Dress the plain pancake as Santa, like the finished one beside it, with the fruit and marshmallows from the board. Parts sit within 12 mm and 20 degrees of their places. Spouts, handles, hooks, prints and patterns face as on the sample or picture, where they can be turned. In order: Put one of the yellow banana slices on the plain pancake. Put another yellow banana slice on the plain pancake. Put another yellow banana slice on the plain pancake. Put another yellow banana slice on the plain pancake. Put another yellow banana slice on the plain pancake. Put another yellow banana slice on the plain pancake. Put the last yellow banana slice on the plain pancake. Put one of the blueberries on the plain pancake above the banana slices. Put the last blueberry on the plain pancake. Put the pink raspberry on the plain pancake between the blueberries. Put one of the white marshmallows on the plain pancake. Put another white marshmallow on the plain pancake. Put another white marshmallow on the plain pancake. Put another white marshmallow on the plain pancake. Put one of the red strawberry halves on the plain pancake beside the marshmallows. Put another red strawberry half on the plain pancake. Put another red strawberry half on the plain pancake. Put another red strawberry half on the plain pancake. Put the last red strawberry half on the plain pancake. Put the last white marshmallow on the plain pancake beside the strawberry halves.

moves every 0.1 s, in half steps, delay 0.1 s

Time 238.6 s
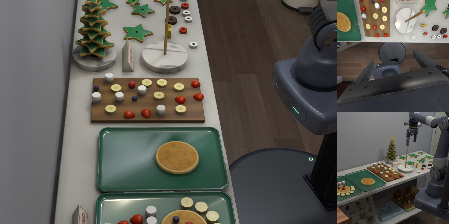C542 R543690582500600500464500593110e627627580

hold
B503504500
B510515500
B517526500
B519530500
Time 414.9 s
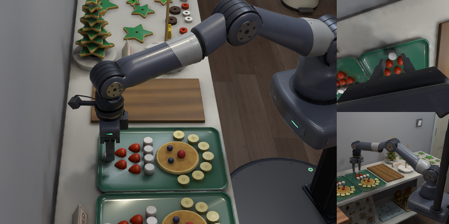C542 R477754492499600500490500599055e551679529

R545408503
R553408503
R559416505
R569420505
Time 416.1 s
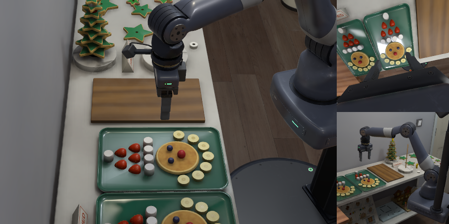C542 R508720494499600500490500599070e578646537

hold
hold
hold
hold
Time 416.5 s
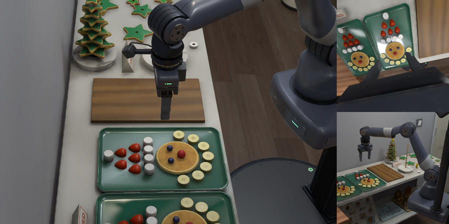C542 R508720494500600500490500599070e578646537

hold
hold
hold
hold
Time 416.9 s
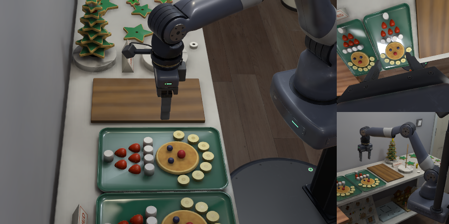C542 R508720494500600500490500599070e578646537

done
